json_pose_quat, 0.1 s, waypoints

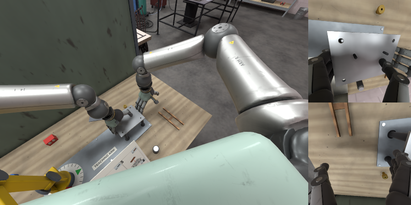R 529 -100 103, 7 -8 -99, -48 87 -10, 126, tips 0 -86 138, 23 84 140, 0 84 140, -23 84 141. L 431 75 112, 15 -21 -97, 45 -86 25, 100, tips 0 59 145, 23 -59 146, 0 -58 146, -23 -59 147. Base. Camera 125 -19 709, 54 -16 -83, -28 -96 0
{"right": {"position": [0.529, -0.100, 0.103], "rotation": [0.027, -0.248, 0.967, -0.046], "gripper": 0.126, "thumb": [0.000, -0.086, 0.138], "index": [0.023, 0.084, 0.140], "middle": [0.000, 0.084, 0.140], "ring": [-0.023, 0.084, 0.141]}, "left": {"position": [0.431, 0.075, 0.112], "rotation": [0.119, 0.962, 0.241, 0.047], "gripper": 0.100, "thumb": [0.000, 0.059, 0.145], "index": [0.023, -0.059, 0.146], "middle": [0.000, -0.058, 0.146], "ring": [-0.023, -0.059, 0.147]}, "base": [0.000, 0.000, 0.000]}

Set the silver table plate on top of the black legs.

{"right": {"position": [0.527, -0.096, 0.100], "rotation": [0.022, -0.253, 0.967, -0.038], "thumb": [0.000, -0.087, 0.138], "index": [0.023, 0.091, 0.137], "middle": [0.000, 0.091, 0.137], "ring": [-0.023, 0.092, 0.136]}, "left": {"position": [0.433, 0.071, 0.111], "rotation": [0.122, 0.962, 0.240, 0.048], "gripper": 0.084, "index": [0.023, -0.052, 0.148], "middle": [0.000, -0.052, 0.147], "ring": [-0.023, -0.054, 0.148]}}
